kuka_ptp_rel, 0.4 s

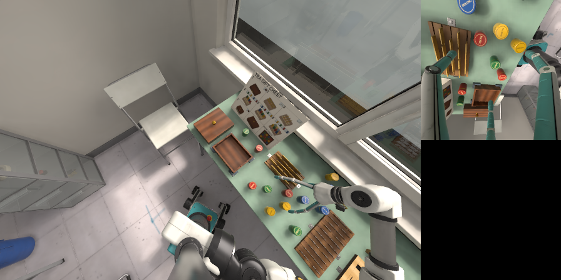R joints 103 80 -70 106 -67 102 72, 461 -316 168, -6 31 -95, -75 61 25, 175, tips 0 -96 200, 83 48 200, -83 48 200. Torso joints 164. Base. Camera 253 17 911, 31 18 -93, 49 -87 -1

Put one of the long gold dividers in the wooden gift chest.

PTP_REL {A1 23.74, A2 -7.36, A3 -24.77, A4 0.67, A5 -1.90, A6 -2.07, A7 -3.75}
SET_torso({t1 -2.3})
